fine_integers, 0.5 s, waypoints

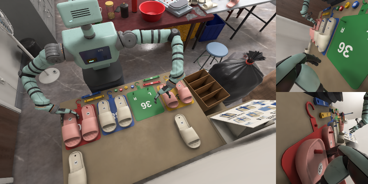R 370 -305 819, 53 1 -85, 0 100 1, 81, tips 13 -15 101, 18 94 102, 4 93 103. L 479 344 926, 42 -1 -91, -1 100 -1, 81, tips 13 15 101, 18 -93 102, 4 -94 103. Base. Camera 802 56 1715, -48 16 -86, 32 95 0
37048,-30466,81947,-4,25796,116,8060,1269,-1481,10142,1764,9446,10199,379,9295,10334,47884,34415,92624,-222,27114,-126,8060,1291,1458,10089,1797,-9325,10173,389,-9414,10270,0,0,0

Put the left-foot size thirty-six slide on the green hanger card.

37125,-30468,84121,1,25803,115,8060,1268,-1794,9998,1768,9575,10033,380,9622,10236,47939,34397,92585,-222,27100,-127,8060,1308,1467,10087,1798,-9394,10117,392,-9489,10215,-4,-60,-1
